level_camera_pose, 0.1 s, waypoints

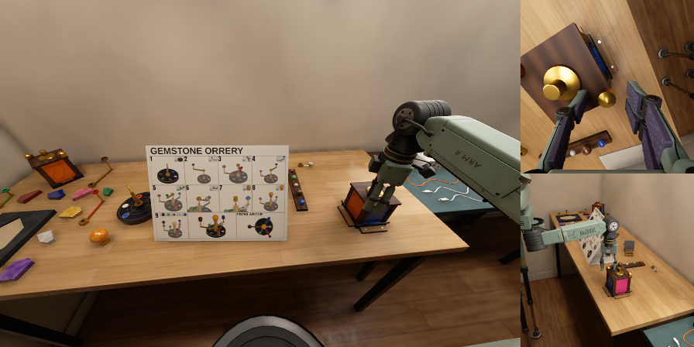R 335 379 358, 0 100 0, -39 0 -92, 52. Base. Camera 516, 0 62 79, 100 0 0
R584595340500600500461500408052 B500500500

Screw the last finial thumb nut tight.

R584595340500600499463500407060
